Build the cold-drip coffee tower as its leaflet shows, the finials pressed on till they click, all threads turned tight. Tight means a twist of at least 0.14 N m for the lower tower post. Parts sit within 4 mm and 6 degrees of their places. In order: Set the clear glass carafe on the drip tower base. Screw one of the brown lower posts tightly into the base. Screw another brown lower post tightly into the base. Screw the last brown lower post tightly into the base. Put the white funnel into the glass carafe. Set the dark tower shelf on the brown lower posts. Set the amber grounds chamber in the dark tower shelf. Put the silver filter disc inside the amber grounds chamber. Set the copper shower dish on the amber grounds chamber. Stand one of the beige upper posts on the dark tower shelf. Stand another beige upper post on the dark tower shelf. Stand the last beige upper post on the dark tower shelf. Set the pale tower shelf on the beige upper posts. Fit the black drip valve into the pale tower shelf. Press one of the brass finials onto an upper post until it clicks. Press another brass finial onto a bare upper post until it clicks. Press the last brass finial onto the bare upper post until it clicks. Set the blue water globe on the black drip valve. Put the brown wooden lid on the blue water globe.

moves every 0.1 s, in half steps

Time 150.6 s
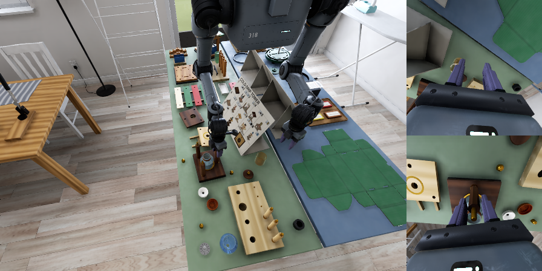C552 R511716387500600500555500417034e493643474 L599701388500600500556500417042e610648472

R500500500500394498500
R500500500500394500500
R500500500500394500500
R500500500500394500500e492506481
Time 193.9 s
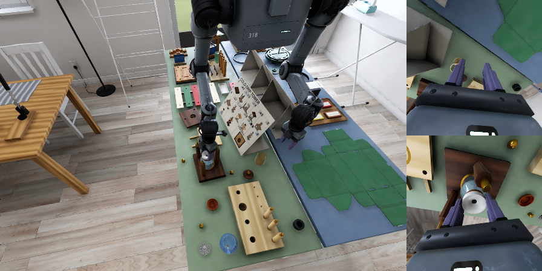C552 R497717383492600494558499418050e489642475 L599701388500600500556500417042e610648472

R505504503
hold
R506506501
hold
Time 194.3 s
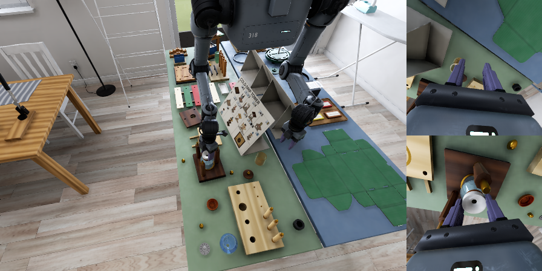C552 R497717384492600494558499418050e489642474 L599701388500600500556500417042e610648472

R508506498
hold
R510504498
R510506498
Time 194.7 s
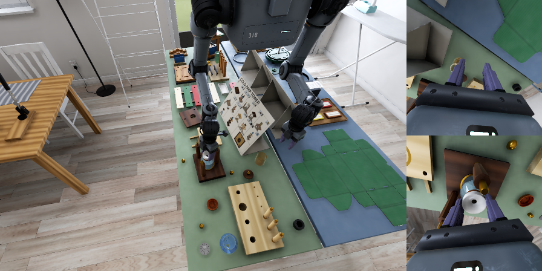C552 R497717383491599494558500418050e488642474 L598701388500600500556500417042e610648472

R509506496
R509504494
R509504494
hold
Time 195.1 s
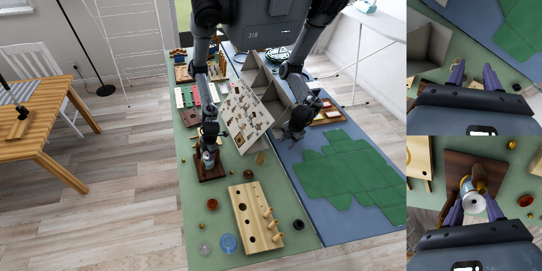C552 R498717383491599495558501418050e487643473 L599701389500600500556500417042e610648472

R507506494
R507504492
R505504493
hold
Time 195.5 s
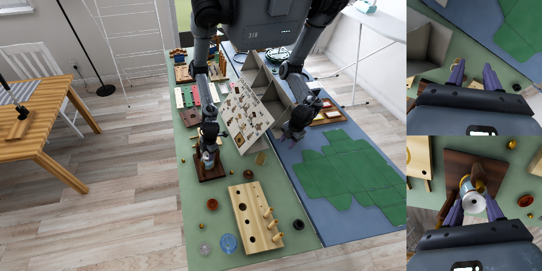C552 R497717382492600495558501418050e488643472 L599701389500600500556500417042e610648472

R505504493
R501504494
R500502492
R501502494
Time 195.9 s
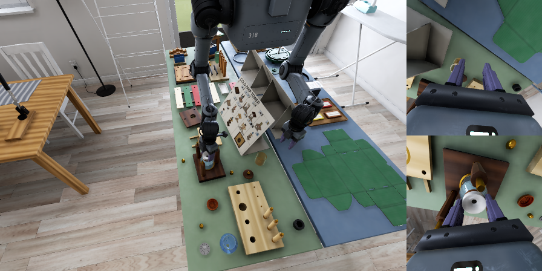C552 R497717382492600495558501418050e489643472 L599701389500600500556500417042e610648472

R499502494
R497504495
R495504497
R495502497
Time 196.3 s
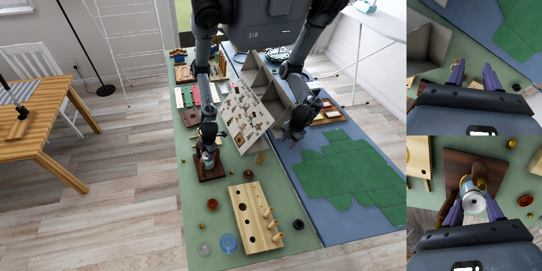C552 R497717382493600495558500418050e490643473 L599701389500600500556500417042e610648472

R495502497
R498502498
R500504498
R500506498
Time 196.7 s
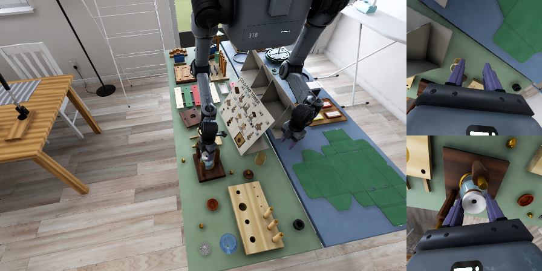C552 R496717382493600494558500418050e490643473 L599701389500600500556500417042e610648472

hold
R500506500
hold
R500504500
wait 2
R498504502
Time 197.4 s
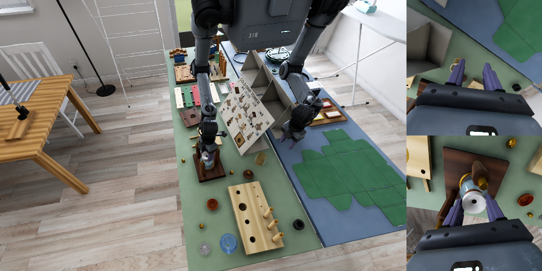C552 R496717382493600494558499418050e490643474 L599701388500600500556500417042e610648472

R499504504
R497506505
R499506506
R500506508
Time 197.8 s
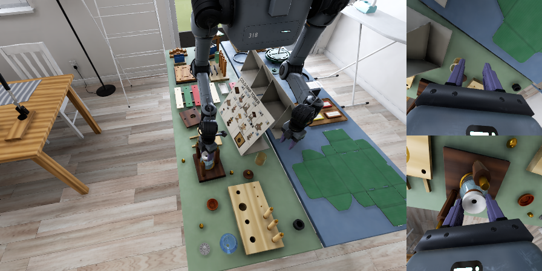C552 R496717383493600494558499418050e490642474 L599700388500600499556499417042e610648472

R498506502
R500504498
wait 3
R500506500
R502504502
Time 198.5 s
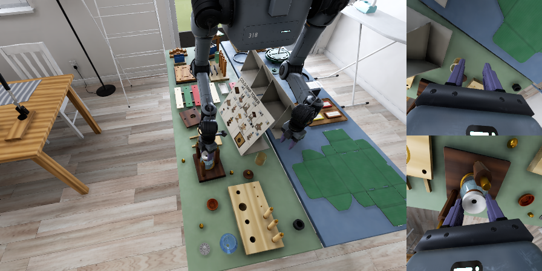C552 R496717383492600494558499418050e490642474 L599701388500600500556500417042e610648472

R505504503
hold
R507506503
R507506503
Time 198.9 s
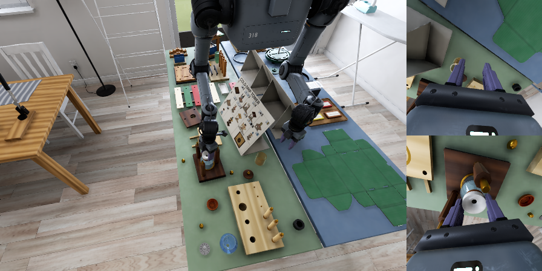C552 R497717383492600494558499418050e489642474 L599701388500600499556500417042e610648472

hold
R505504503
R506504501
R508504500
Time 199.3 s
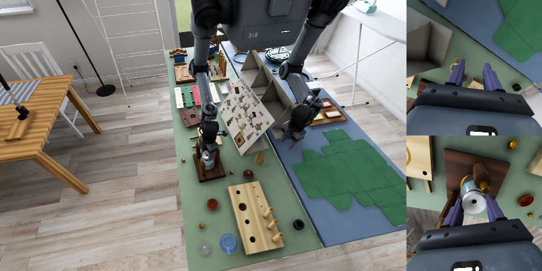C552 R497717383492599494558500418050e489642474 L599701388500600500556500417042e610648472

R508506500
R510506498
R509506496
R511504496
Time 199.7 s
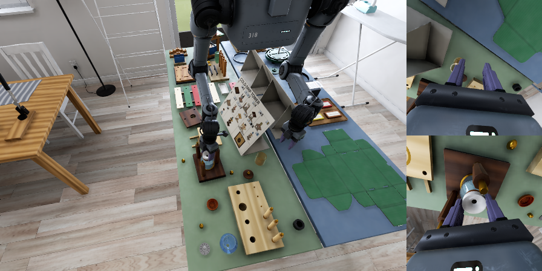C552 R497717383492599494558500418050e488642473 L598701388500600500556500417042e610648472

R509504496
R507506494
R507504494
R505504495
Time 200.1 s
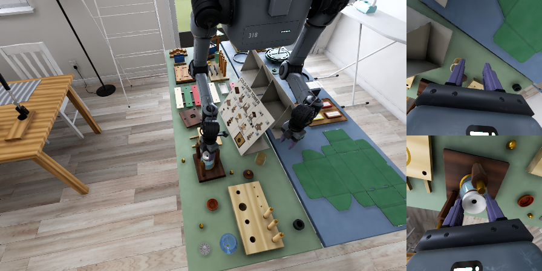C552 R498717383491600495558501418050e488643473 L599701389500600500556500417042e610648472

R503504495
R501504496
R499504496
R500504498
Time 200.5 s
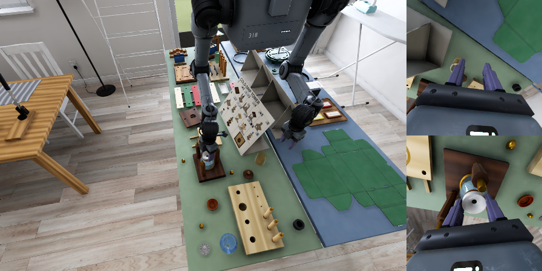C552 R497717383493600495558500418050e490643473 L599701389500600500556500417042e610648472

R502502500
R502504500498502500500
R499504496
R499504496500502500500
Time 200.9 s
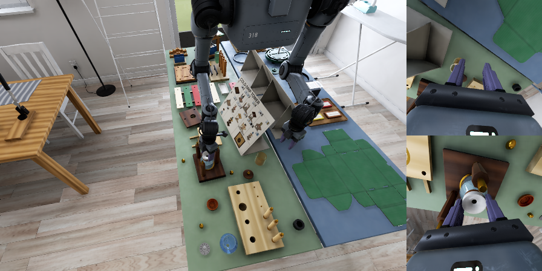C552 R497717383493600495557500418050e490643473 L599701389500600500556500417042e610648472

hold
R498504498
hold
R500504500498498500500
R498504500498496500500
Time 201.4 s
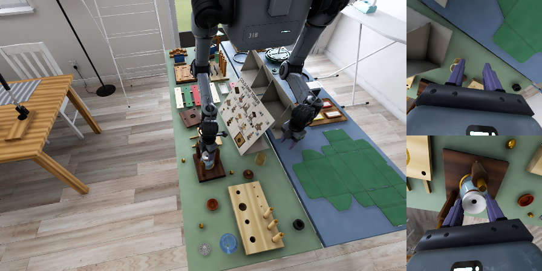C552 R497717383493600494557499418050e490643474 L599701388500600500556500417042e610648472

R498504500500494502500
R500506502500492502500
R500504502500498500500
R499504504500506500500
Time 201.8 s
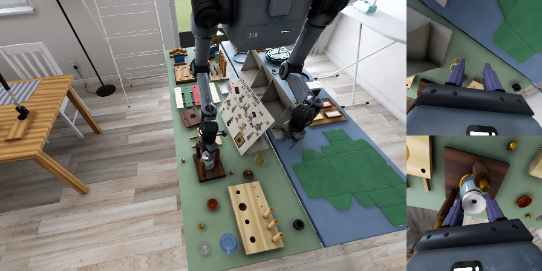C552 R497717383493600494560499420050e490642474 L599701388500600500556500417042e610648472

R501506504500506500500
hold
R502504500500496500500
R502506500500492500500
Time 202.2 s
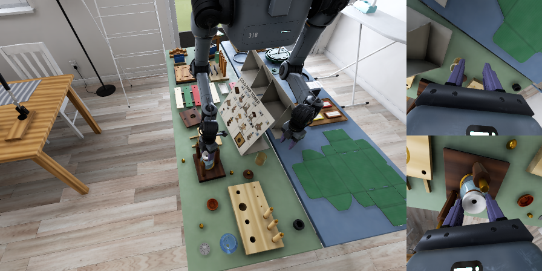C552 R497717383492600494559499419050e490642474 L599701388500600500556500417042e610648472

R502504500500496500500
R502504500500504500500
R502506500500508500500
R500504500
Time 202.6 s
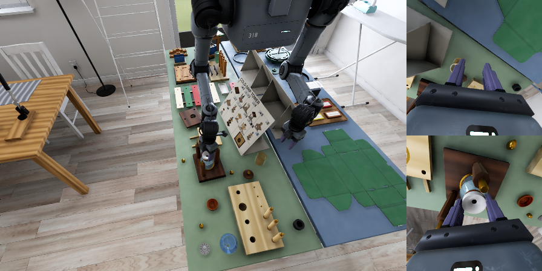C552 R497717383492600494558499418050e490642474 L599701388500600500556500417042e610648472

R500504498500498500500
R498504498500492500500
R498504500
R498504502500502500500
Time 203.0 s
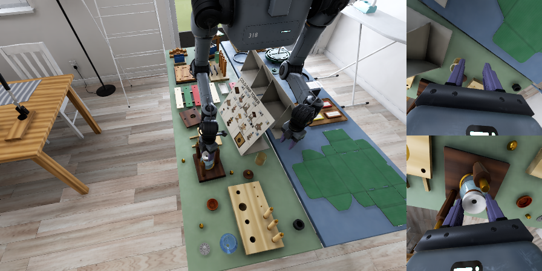C552 R497717383493600494560499420050e490642474 L599701388500600500556500417042e610648472

R500504502500506500500
hold
R500504500
hold
hold
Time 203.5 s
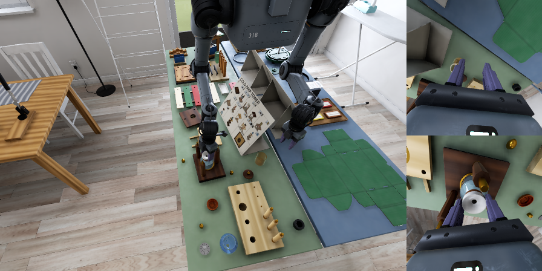C552 R497717383492600494558499419050e490642474 L599701388500600500556500417042e610648472

R500500500
hold
R500500500
hold
R500500500500500500513
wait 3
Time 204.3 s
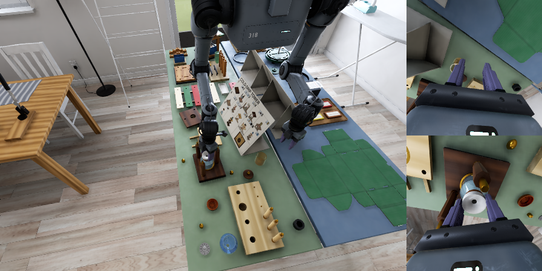C552 R497717383492600494558500419050e490642474 L599701388500600500556500417042e610648472

hold
hold
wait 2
R500490500 L500498500
R500476498500498500500
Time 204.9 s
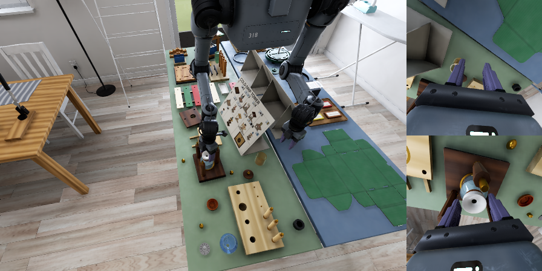C552 R497716383492600494558500419063e490642474 L599700388500600500556500417042e610648472

R502454489498496500500
R508432478496496499500
R515418458491496498500
R521414436487494499500
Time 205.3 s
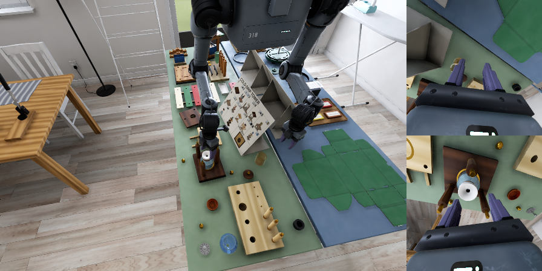C552 R499702378493599490561496421063e488643473 L599700389500600500556500417042e609648472

R528412412485492497500
R533412397483492496500
R536412392481492496500
R536412392481490496500
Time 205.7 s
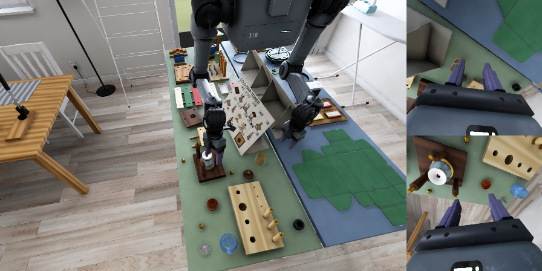C552 R506683356497597476565484426063e489647456 L599700388500600499556499417042e610648472

R536410392480490494500
R537412396482490494500
R532418409485492495500
R525430425485494495500
